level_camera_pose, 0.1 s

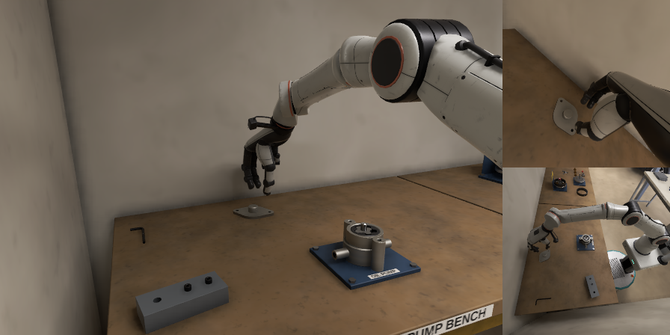R 19 315 966, 0 100 0, -50 0 87, 46, tips 21 33 177, 34 100 178, 9 100 178, -14 57 94, -31 55 85. Base. Camera 399, -1 26 97, 100 3 0
R505579491500600500450500587046t500500500i500500500m500500500r500500500l500500500 B500500500

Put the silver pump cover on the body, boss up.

R504580491500600500450500587046i501500501r499500500
